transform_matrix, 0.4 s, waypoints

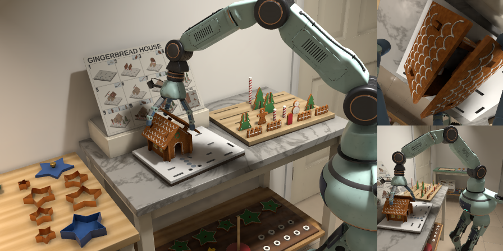R 606 -11 1000, 14 20 -97, -56 -79 -25, 142, tips 0 -82 144, 81 41 141, -81 41 141. Camera 101 1226 1628, 30 -85 -44, -95 -31 -5
matrix: 0.814 -0.563 0.144 0.606 -0.581 -0.788 0.204 -0.011 -0.001 -0.250 -0.968 1.000; gripper: 0.142; thumb: 0.000 -0.082 0.144; index: 0.081 0.041 0.141; middle: -0.081 0.041 0.141

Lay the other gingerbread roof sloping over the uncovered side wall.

matrix: 0.814 -0.563 0.144 0.608 -0.581 -0.788 0.204 -0.010 -0.001 -0.249 -0.968 0.996; thumb: 0.000 -0.083 0.144; index: 0.065 0.038 0.146; middle: -0.065 0.038 0.147
